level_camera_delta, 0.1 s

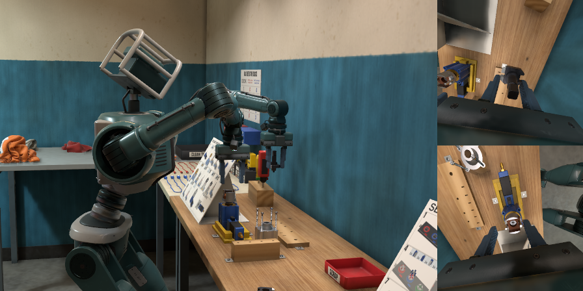R 52 363 1723, 0 100 0, -97 0 -25, 56. L 215 334 1863, -1 100 1, 97 0 24, 42. Base. Camera 548, 0 14 99, 100 -2 0

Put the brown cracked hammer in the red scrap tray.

R495527499500501500500 L500499500500500500490 B500500500
